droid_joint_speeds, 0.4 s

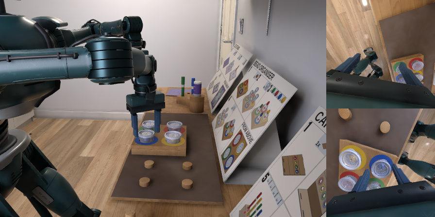R joints 94 -3 -103 86 -85 77 -31, 386 102 874, 1 0 -100, -87 -50 -1, 63. L joints 105 84 -93 132 -80 98 -71, 312 326 977, 0 -1 -100, 87 -49 0, 110. Torso joints 353. Base. Camera 499 -728 1240, -7 94 -33, 100 7 0

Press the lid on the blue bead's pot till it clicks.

[0.03, 0.01, 0.03, 0.02, 0.02, 0.03, 0.00, 0.43, 0.00, 0.00, 0.00, 0.00, 0.00, 0.00, 0.00, 0.00, 0.000, 0.000, 0.000, 0.000]
